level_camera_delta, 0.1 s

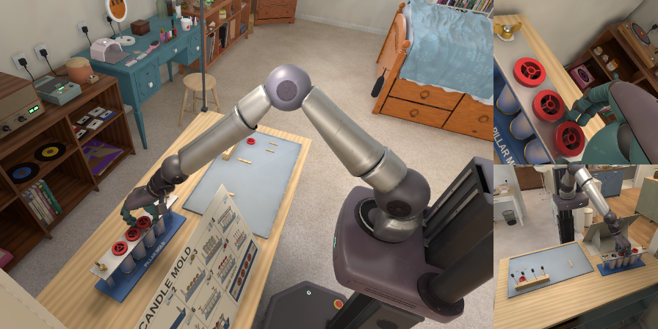R -255 753 507, 0 100 0, -100 -1 -6, 46, tips 14 15 124, 24 76 126, 7 77 125, -10 43 56, -22 42 51. Base. Camera 891, 5 70 72, 100 -8 0

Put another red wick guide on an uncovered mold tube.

R501486500500500499506t500497500i501509500m500504500r500498503l501498503 B500500500
